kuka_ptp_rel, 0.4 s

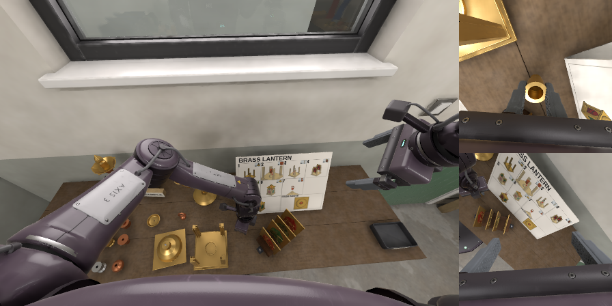R joints 32 138 -14 143 -42 28 -92, 371 -308 1293, 42 11 -90, 79 -53 30, 110. L joints 73 -5 -124 77 -55 -10 65, 356 -54 852, 0 0 -100, 95 -32 0, 28. Torso joints 899. Base. Camera 132 -1 1605, 64 2 -77, 2 -100 0

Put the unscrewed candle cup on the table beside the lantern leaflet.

R: PTP_REL {A1 -0.06, A2 0.01, A3 0.13, A4 -0.05, A5 -0.01, A6 0.06, A7 0.06}
L: PTP_REL {A1 -2.63, A2 0.00, A3 0.94, A4 -2.64, A5 -0.38, A6 -1.51, A7 -5.19}
L: GRIP(0.0)
